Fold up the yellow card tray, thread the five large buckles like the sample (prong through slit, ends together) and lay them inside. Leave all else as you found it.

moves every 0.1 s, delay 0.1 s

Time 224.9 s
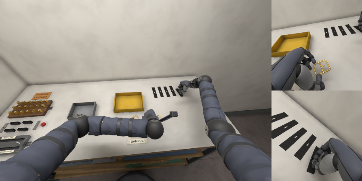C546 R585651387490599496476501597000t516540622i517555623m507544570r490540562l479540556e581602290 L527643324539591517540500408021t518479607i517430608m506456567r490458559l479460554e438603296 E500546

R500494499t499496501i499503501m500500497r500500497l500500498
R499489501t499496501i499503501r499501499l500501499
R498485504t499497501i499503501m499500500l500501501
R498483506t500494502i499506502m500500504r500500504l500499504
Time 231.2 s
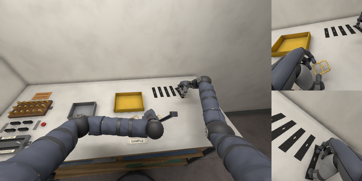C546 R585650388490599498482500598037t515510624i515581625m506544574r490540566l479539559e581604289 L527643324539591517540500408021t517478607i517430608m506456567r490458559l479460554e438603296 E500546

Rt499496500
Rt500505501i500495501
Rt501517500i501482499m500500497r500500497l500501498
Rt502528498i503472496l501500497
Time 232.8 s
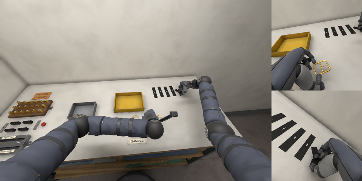C546 R585651388489599497482501598008t515528623i516559624m507544569r490541561l478540555e581604289 L527643324539591517540500408021t517478607i517430608m506456567r490458559l479460554e438603296 E500546

R500499499t500499501r500500502l501499502
R500496498m500500502
R500491499i500501501r500500502
R500486500t499498500i499507501m499500502r500500502l500500502
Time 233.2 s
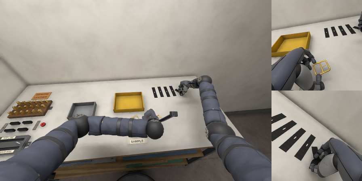C546 R585649387489599497482501598010t515527624i516561625m507544571r490541564l479539558e581605288 L527643324539591517540500408021t517478607i517430608m506456567r490458559l479460554e438603295 E500546

R500482500t500490500i500515501m499500502r500500502
R500477500t500483500i500520500
R500474500t500486500m500500501
R500483500
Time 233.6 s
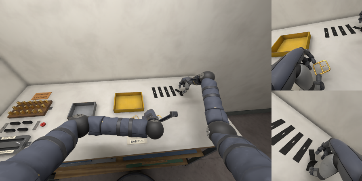C546 R585641387489599497482501598031t515515625i515579626m506544574r490541566l479539559e582604288 L527643324539591517540500408021t517478607i517430608m506456567r490458559l479460554e438603295 E500546

R500494500
hold
hold
R499503502500494500500t500505500i500496500
R498506503500488500500
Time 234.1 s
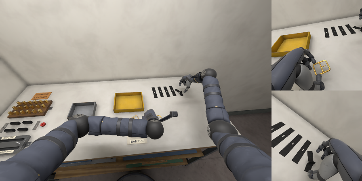C546 R585638387489599497482501598038t515510625i515583625m506544574r490541566l479539559e582603289 L527643324539591517540500408021t517478607i517430608m506456567r490458559l479460554e438603295 E500546

R498508503500486500500t501515499i501486499m500500498r500500498l500500498
R499509503500486500500t500503500i500497500m500500501r500499500l501500500
R499508504500486500500t500498500i500502500m500500501r500500501l500500501
R499508504501487500500l500500501
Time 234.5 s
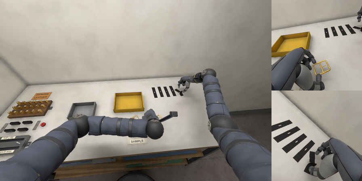C546 R584641388490599495464502593023t516521624i516573625m506544573r490540565l479539558e583598293 L527643324539591517540500408021t517478607i517430608m506456567r490458559l479460554e438603295 E500546

R498512502501492500500
R499516500
R500515499i499500500
R500511500
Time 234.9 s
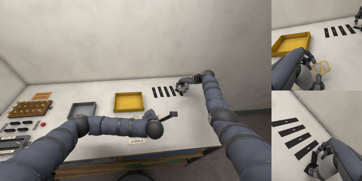C546 R584647389491599494452501588031t515515624i516578625m506544574r490540566l478539560e582592297 L527643324539591517540500408021t517478607i517430608m506456567r490458559l479460554e438603295 E500546

R500508500
R500506500
R500504500
R500504500
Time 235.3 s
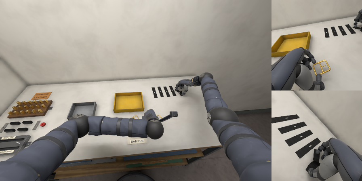C546 R584650389491599494452501588031t515515624i515578625m506544574r490540566l479539560e581592298 L527643324539591517540500408021t517478607i517430608m506456567r490458559l479460554e438603295 E500546

Ri500501500
R500504500499500500500
hold
hold
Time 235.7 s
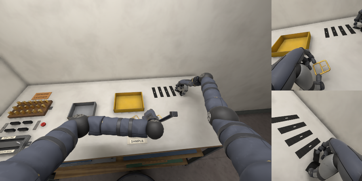C546 R584650390491599494452500588031t515514624i515577625m506544574r490540566l479539560e581591298 L527643324539591517540500408021t517478607i517430608m506456567r490458559l479460554e438603296 E500546

Rt499497500i500506501
R500504499500500500500t499487500i500517500
R500505499t500479499i501525499
Rt500485499i501523497
R499505499t500489499i500509499
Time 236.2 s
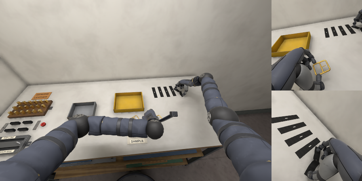C546 R584650390490599495452500588049t515504625i515593626m506544574r490540566l479539560e581591298 L527643324539591517540500408021t517478607i517430608m506456567r490458559l479460554e438603296 E500546

R500505498i500497501
R500505498t500496500i499493502
hold
Rt500506501i500494501m500500499r500500499
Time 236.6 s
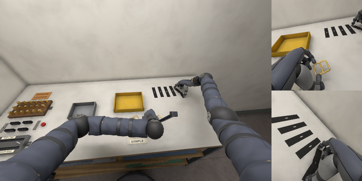C546 R584651390491599494452501588062t515495624i515599625m506544574r490540566l479539560e581591298 L527643324539591517540500408021t517478607i517430608m506456567r490458559l479460554e438603296 E500546

R501506498t500515502i500488502m500500497r500500497l500500498
Rt501524501i501480502l501500497
Rt501526500i501478501m500500497r500500497
Rt501518499i501485500m500500497r500500497l501501497
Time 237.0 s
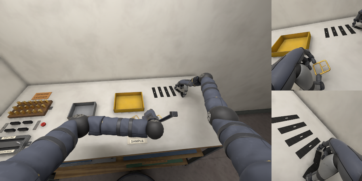C546 R584650390491599495452500588049t515503625i515590627m506544572r490540564l479539558e581591299 L527643324539591517540500408021t517478607i517430608m506456567r490458559l479460554e438603296 E500546

R500508499t500507499i501493499m500500497r500500497
Rt499505499i500492498m500500497r500500497l500500498
R501501500499500500500t499502499i500495498m500500497r500500497l500500498 Lt499498498i501504499
R500500498t499507499i500491498m500500497l500500498
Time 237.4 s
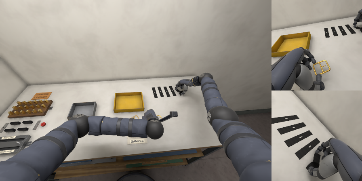C546 R584650390490599495452499588028t516519625i516578626m506544568r490540560l479540555e581591298 L527643324539591517540500408021t517478607i517430608m506456567r490458559l479460554e438603296 E500546

R500497499t500505499i500496499m500500497r500501498l500501498
R499493498t500502500m500500499r499502500l500501500
R499485499t499487501i499511501m500499508r500500508l500499507
R500479499t499479501i499519501m500498508r500499508
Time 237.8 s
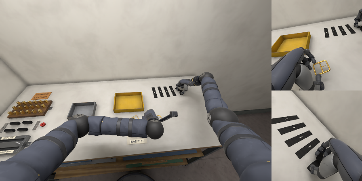C546 R584649389490599495452500588018t516524623i516571625m506544565r490541558l479541553e581593297 L527643324539591517540500408021t517478606i517429608m506456567r490458559l479460554e438603295 E500546

R501485500t500477500i500522500m500500506
R500495500i500514500m500501503
hold
R500500500
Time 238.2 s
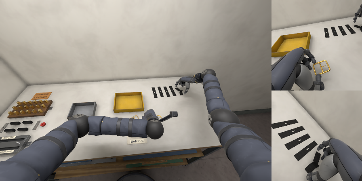C546 R584643389490599495452500588053t515500624i515594625m506543573r490540566l478539560e582593296 L527643324539591517540500408021t517478606i517429608m506456567r490458559l479460554e438603295 E500546

hold
hold
R500497500
R500494500
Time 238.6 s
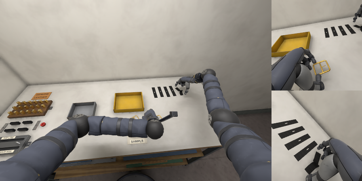C546 R584643389490599495452500588057t515498624i515596626m506543574r490540566l478539560e582593296 L527643324539591517540500408021t517478606i517429608m506456567r490458559l479460554e438603295 E500546

R500488500
R500482500
R500484500
hold
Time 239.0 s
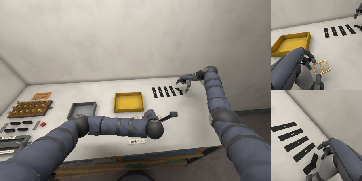C546 R584637389490599495453500588057t515498624i515596626m506543574r490540566l478539560e583593296 L527643324539591517540500408021t517478606i517429608m506456567r490458559l479460554e438603295 E500546

R499499499
hold
R500500500
hold
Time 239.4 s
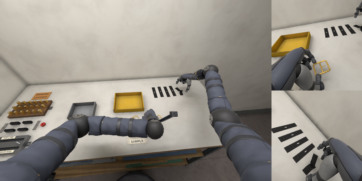C546 R584637389490599495452500588057t515498624i515596626m506543574r490540566l478539560e583593296 L527643324539591517540500408021t517478606i517429608m506456567r490458559l479460554e438603295 E500546

Rt500503501
R501500502500505500500t500512501i500491500
R503501504500512500500t500513500i500489500
R504501505500515500500i500490500
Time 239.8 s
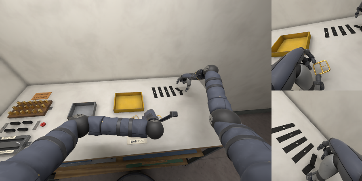C546 R584637390490599495457500590047t515505625i515590626m506543574r490540566l478539560e583593296 L527643324539591517540500408021t517478606i517429608m506456567r490458559l479460554e438603295 E500546

R504501505500516500500t500509500i500490500
R503505504500512500500t500499500i500500499
R501509502t500509499i500492499m500500498r500500499l501500499
R500510500t500502500i500495500m500501500r499500500l501500500
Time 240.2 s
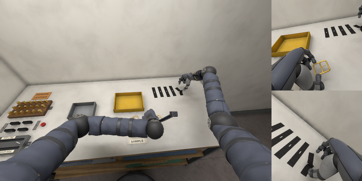C546 R586638392489599497476500597035t515513625i515582625m506543574r490540566l478539560e582596294 L527643324539591517540500408021t517478606i517429608m506456567r490458559l479460554e438603295 E500546

R500509499t500503500m500500501r500500501
R500507500t501508499i501491499m500499500r500500499l500500499
R500506500t500499500i500499500m500499500r501500500l499500500
R500507500t500499500r500500501l500500501
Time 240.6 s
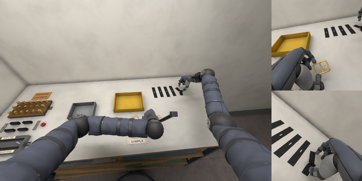C546 R586642392489599497475500597022t516520624i516572625m506543574r490540565l479539559e582597294 L527643324539591517540500408021t517478606i517429608m506456567r490458559l479460554e438603295 E500546

R500509500m500501501r500500501l500500501 Lt500498500
R500510500
R500510500i500501500
R499511499
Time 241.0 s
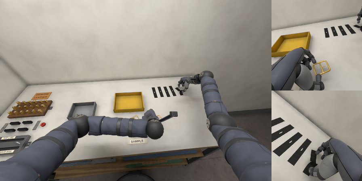C546 R586646392489599497475500597027t515518624i515576625m506544575r490540566l478539560e581597294 L527643324539591517540500408021t517478607i517430608m506456567r490458559l479460554e438603295 E500546

R499510500
R500509500
R500507500
R500506500
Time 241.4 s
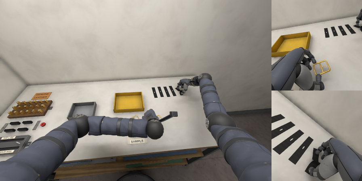C546 R586650392489599497475500597028t515517624i515576625m506544575r490540566l478539560e581597294 L527643324539591517540500408021t517478607i517430608m506456567r490458559l479460554e438603295 E500546

R500505500
hold
R500506499
Rt499501500
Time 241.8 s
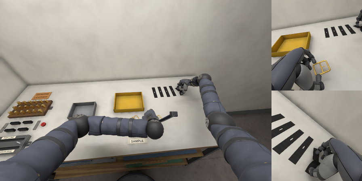C546 R586650393489599497476500597028t515517624i515576625m506544575r490540566l478539560e581597295 L527643324539591517540500408021t517478607i517430608m506456567r490458559l479460554e438603296 E500546

hold
Ri499501500
hold
R500501501
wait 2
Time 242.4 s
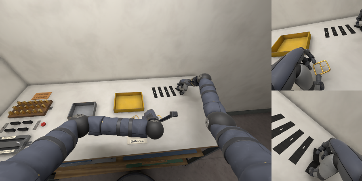C546 R586650392489599497475500597027t515517624i515576625m506544575r490540566l478539560e580596295 L527643324539591517540500408021t517478607i517430608m506456567r490458559l479460554e438603296 E500546

hold
hold
Rt500497500i500505500
R500504499t500487500i500515500
R500506499t501480500i501521499
